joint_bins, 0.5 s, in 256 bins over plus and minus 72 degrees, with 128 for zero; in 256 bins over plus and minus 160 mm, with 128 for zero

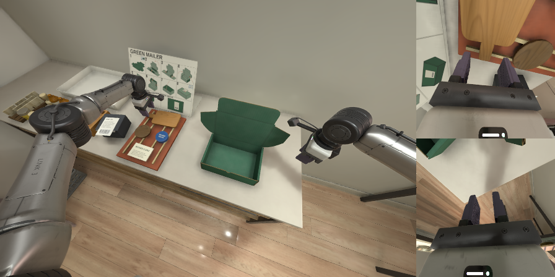R joints 95 47 -97 102 93 -86 -15, 533 -240 1022, 0 0 -100, 94 -35 0, 28. L joints 84 45 -102 46 98 -74 -85, 639 507 901, 1 0 -100, -100 -8 -1, 56. Torso joints 416. Base. Head 18 58. Camera 226 21 1471, 50 16 -85, 31 -95 0

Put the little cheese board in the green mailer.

128 128 128 128 128 128 128 75 121 125 130 121 128 133 124 135 128 128 128 128 128 128
